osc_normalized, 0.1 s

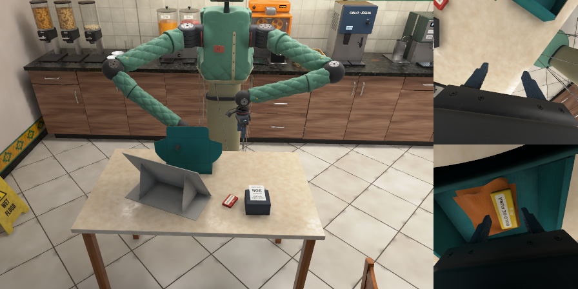R 594 -249 56, 0 -1 -100, -3 -100 1, 65. L 599 85 245, -1 0 -100, -98 -20 0, 72. Base. Camera 2132 -43 1136, -84 -1 -54, -1 100 1

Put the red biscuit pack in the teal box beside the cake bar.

[-0.028, 0.018, 0.110, 0.001, -0.001, 0.053, -0.17, 0.119, -0.020, -0.063, 0.007, -0.002, 0.020, -0.31, 0.000, 0.000, 0.000]
